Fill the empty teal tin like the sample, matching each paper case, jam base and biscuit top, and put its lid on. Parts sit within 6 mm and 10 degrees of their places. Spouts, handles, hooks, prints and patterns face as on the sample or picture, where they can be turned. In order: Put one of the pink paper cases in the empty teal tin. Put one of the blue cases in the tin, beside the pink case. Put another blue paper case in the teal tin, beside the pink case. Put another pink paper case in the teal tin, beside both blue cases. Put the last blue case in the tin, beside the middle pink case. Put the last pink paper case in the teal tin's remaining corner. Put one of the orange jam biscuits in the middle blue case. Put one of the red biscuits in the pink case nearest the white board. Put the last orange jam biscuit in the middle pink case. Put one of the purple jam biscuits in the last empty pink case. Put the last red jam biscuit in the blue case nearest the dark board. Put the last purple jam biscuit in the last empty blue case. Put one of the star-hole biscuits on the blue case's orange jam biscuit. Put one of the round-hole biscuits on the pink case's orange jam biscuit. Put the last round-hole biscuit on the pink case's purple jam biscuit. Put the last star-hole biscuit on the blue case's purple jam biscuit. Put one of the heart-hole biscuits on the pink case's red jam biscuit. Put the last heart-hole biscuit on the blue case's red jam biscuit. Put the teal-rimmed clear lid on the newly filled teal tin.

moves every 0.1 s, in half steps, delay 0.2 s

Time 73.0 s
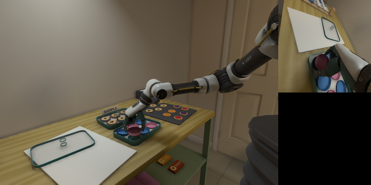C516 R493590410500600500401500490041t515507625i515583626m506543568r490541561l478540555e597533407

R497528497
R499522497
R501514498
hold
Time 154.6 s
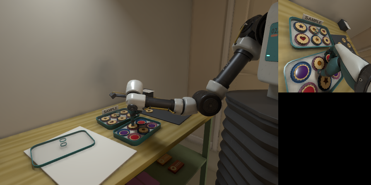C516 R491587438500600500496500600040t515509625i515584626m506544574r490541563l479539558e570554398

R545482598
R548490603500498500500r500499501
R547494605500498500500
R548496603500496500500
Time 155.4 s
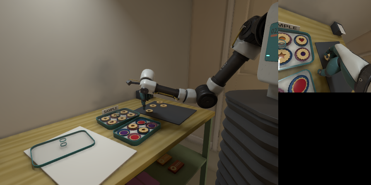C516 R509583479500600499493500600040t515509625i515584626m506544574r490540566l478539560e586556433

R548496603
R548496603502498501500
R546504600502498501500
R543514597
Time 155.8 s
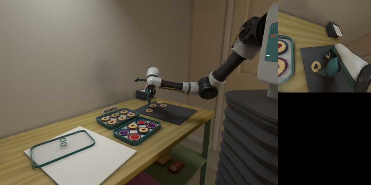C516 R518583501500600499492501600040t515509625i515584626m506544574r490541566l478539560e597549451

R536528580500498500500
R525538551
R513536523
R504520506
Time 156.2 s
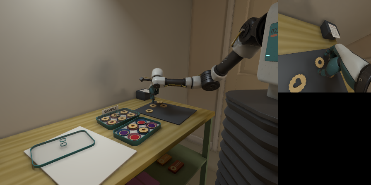C516 R526589518500600499490501600040t515509625i515584626m506544574r490541566l478539560e603543460

R500506500
hold
hold
hold
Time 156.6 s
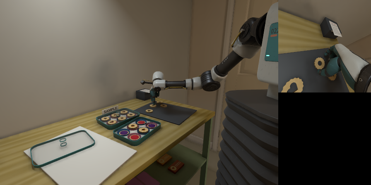C516 R526592519500600500490500600040t515509625i515584626m506544574r490541566l478539560e603543459

R499506496
R499516496
R501522496
R501522496503500499500
R501516498
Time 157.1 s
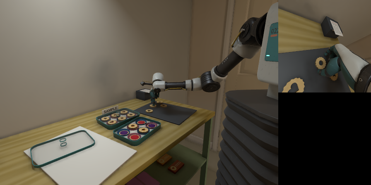C516 R526595519500600499490501600040t515509625i515584626m506544574r490541566l478539560e602545458

R501510498
R501504498
hold
Rt500502500i500497500r500500499
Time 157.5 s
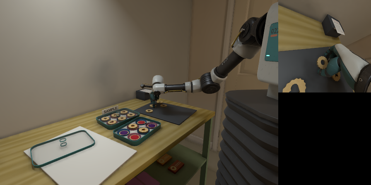C516 R526598519500600500490500600040t515509625i515584626m506544574r490541566l478539560e601546456

Rt500505500i500494500m500500497r500500497l501501498
R503502497500500500500
Ri501495500m500500497r500500497l501500497
Rt501505500i501498500m500500497r500500497l500500498
R501502498t501506499i501495499m500500497l500500498
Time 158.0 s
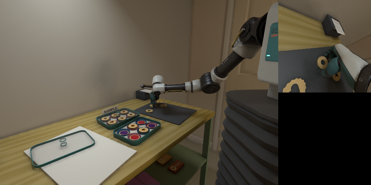C516 R526598519500600500490500600036t515511625i515581626m506544571r490541564l479540558e602546456

Rt500506499i500494499m500500497r500501497l500501498
Rt500506499i500494499m500500497
Rt500506500i500495500r500501498l500501498
Rt500506500
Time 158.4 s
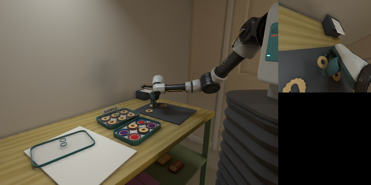C516 R526598519500600500490500600031t515514624i515577625m506544568r490541560l478540555e601546456

Rt500507500i500495500
Ri500494500
hold
hold
Rt501507499i501494499
R503502497
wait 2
R503482497
R502460494
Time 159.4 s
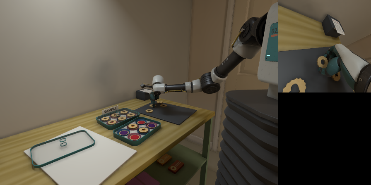C516 R526598519500600501490499600030t515515624i515576625m506544566r490542559l478541553e601546456

R499436478
R496428454
R490438423500498500500
R488460399
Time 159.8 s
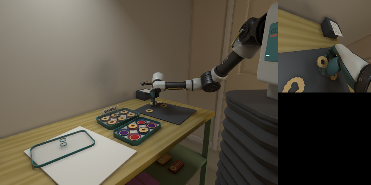C516 R526590516500600500490500600029t515515624i515576625m506544566r490542559l478541553e605544460

R485480383498498499500
R485492381498498499500
R484496380500496500500
R485498381
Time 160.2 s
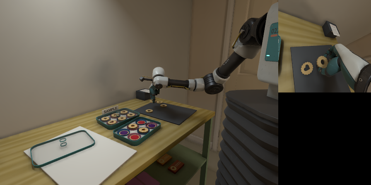C516 R524583496500600500489500599029t515515624i515576625m506544566r490542559l478541553e604551451

R485498381
R485498383498498499500
R485498381498496499500
R487500384
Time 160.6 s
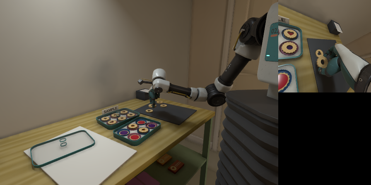C516 R521583472499600501488499599029t515515624i515576625m506544566r490542559l478541553e598561429

R487506384501498498500
R487512390500498500500
R489524414500498500500
R493532445
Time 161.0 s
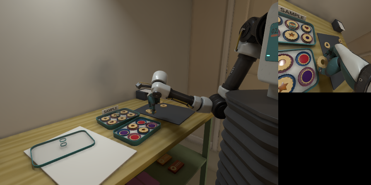C516 R517584448500600500486500599029t515515624i515576625m506544566r490542559l478541553e594565404

R498526474
R501514492
hold
hold
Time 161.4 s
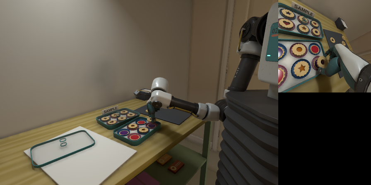C516 R516589438500600501485499599029t515515624i515576625m506544566r490542559l478541553e595565396

hold
R501504498
R498512499
R497518501500502500500
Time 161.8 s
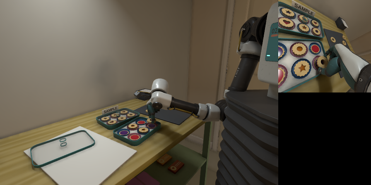C516 R516590438500600500485500599029t515515624i515576625m506544566r490542559l478541553e595565396

R499518502
R500512500
R501508498
hold
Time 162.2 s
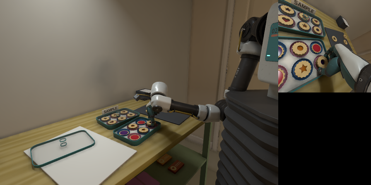C516 R516594438500600500486500599029t515515624i515576625m506544566r490542559l478541553e596566397

hold
hold
R501496498t500503500i501497500
R501492498t501500500i500499500
R501478498t500498500i500502500
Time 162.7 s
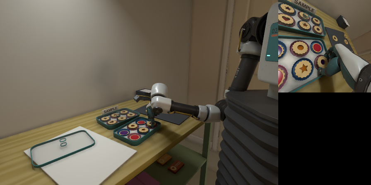C516 R516595438500600500486500599030t515515624i515576625m506544566r490542559l478541553e596566397

R502464501t500496500i500504500
R508452515500502500500t500494500i500508500m500500502r500500502l500500501
R514448534500506500500t500496500m500500505r500498503l500500502
R526456561500510500500i500504500m500500506r500498504
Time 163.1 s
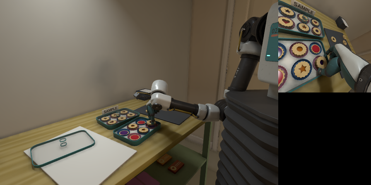C516 R516589439500600500486500599036t515511624i515580625m506544567r490542559l478541554e594565398

R535470584500514500500m500500505l500500502
R541484598501516498500m500500503r500500502
R540492600501516498500m500500502r500500502l500500502
R540496600500516500500r500500502
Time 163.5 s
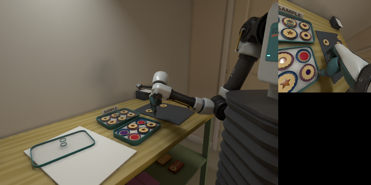C516 R522583456500600500495500600040t515509624i515584625m506544573r490540563l478541556e597565416

R541496598500516500500
R541496598500516500500r500501501l500500501
R539496598502516501500
R538496599502516501500
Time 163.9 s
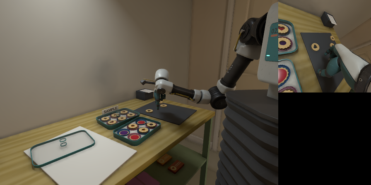C516 R531583477500600500507500600040t515509624i515584625m506544574r490540565l478541558e605558439

R541496598500518500500r500500501l501498502
R541496598500516500500
R541500598501516498500l501499501
R536510594500516500500
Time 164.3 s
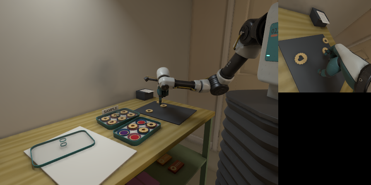C516 R539583498500600500519500598040t515509624i515584625m506544574r490540566l478539560e614544460

R534522586500514500500
R524534561502510501500
R514538534
R505528510
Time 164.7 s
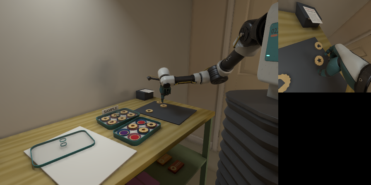C516 R546588516500600499528501596040t515509624i515584625m506544574r490540566l479539560e617536468

R502512501
R501502498
R501498498500502500500
hold
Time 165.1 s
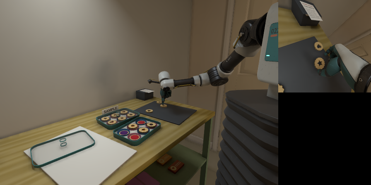C516 R546592517500600500528500596040t515509624i515584625m506544574r490540566l479539560e616538466

hold
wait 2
R499496497
R497496497
hold
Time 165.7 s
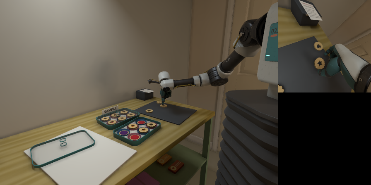C516 R546592517500600500529500596040t515509624i515584625m506544574r490540566l479539560e616538466

hold
R501498498
hold
R501498498
R501506498
R503516497
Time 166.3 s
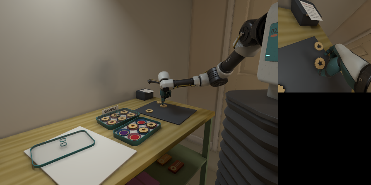C516 R546592517500600500529500596040t515509624i515584625m506544574r490540566l479539560e616539465

R503522497
R503522497
R501518498
R501512498
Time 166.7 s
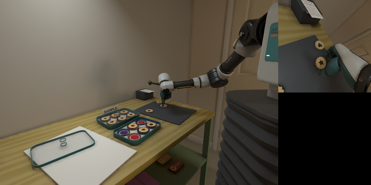C516 R546596517500600500529500596040t515509624i515584625m506544574r490540566l479539560e615541463

hold
R501502498
hold
hold
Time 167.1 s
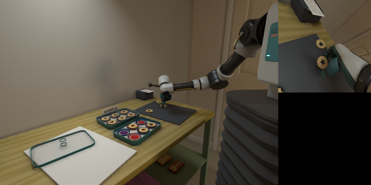C516 R546598517500600500529500596040t515509624i515584625m506544574r490540566l479539560e615542462

Rt500506500i500494500
Rt500502500i500498500
Rt500506500i500494500m500500498r500500498l500500498
Rt500506500i500493500m500500497r500500497
Rm500500497l501500497
Rt500506500i501494500m500500497r500500497
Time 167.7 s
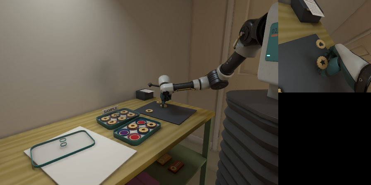C516 R546598518500600500529500596036t515512624i515582625m506544573r490540565l479539559e615542462

Rt500506500i501494500m500500497r500500497l501500498
Ri501494499m500500497r500500497l500500498
Rt500506499i500493499m500500497
Rr500501498l500501498
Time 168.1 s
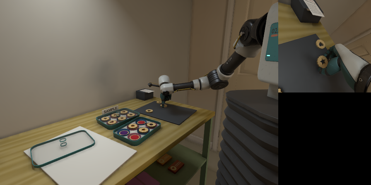C516 R546598518500600500529500596029t515516624i515577626m506544569r490540562l479539556e615542462

hold
hold
R501484496t501506500m500501499r500501499l500501499
R500462494
R489436482500498500500
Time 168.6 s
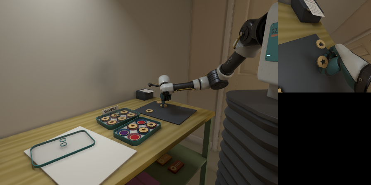C516 R546598517500600500529500596029t515516624i515576625m506544567r490541560l479540554e615542462

R477428463500496500500
R458438437500492500500
R442458417501490498500
R433480404501490498500
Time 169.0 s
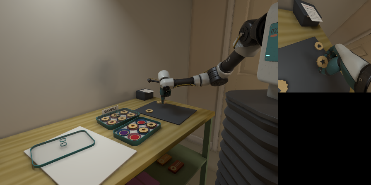C516 R543586513500600500527500596029t515517625i515576625m506545566r490541559l479541553e615539465

R432492403500490500500
R432498403500490500500
R433498404500490500500
R432498401500490500500
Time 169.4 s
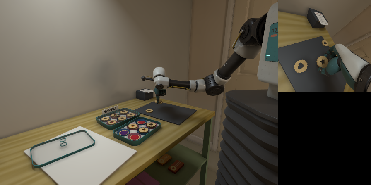C516 R530583494500600500520500598029t515517625i515576625m506545566r490541559l479541553e600553447

R433498404500490500500
R434498402500488500500
R435498404500488500500
R435498404500490500500
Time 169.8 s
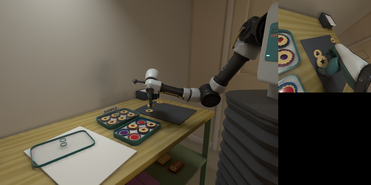C516 R516583474500600500513500599029t515517625i515576625m506545566r490541559l479541553e586558426

R434498402499490502500
R434498402499490502500t499506499
R437498405500490500500
R437498405500490500500
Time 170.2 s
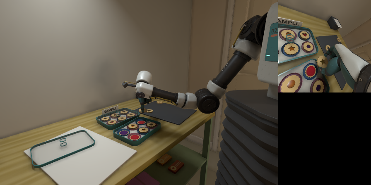C516 R502583454500600500505500600029t515517625i515576625m506545566r490541559l479541553e574557408

R435498404499490502500
R435504404499490502500
R440510410500490500500
R456522430500492500500
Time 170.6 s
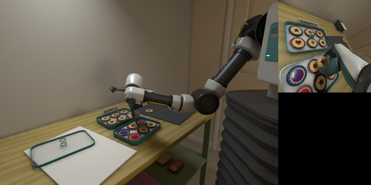C516 R488583434500600500498500600029t514517624i515576625m506545566r490541559l479541553e565550394

R473530455499494502500
R489526477
R496510492
hold
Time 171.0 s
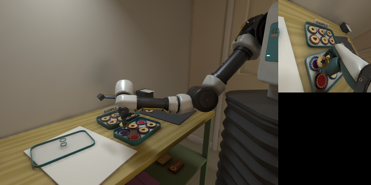C516 R480589421501600500493500600029t514517624i515576625m506545566r490541559l479541553e561546388

R503498499
hold
hold
hold
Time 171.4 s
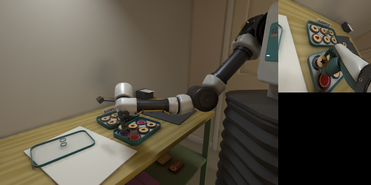C516 R479590421500600500493500600029t514517624i515576625m506545566r490541559l479541553e561546389

hold
R503496499
R504496499
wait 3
R500504500t501506500
R498512499500502500500
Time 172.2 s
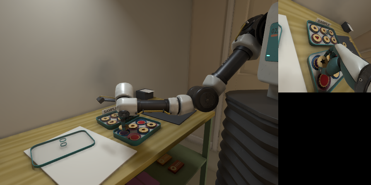C516 R480590421500600500493500600029t514517624i515576625m506545566r490541559l479541553e562546389

R498516499
R500516500
R501514498
R503508499
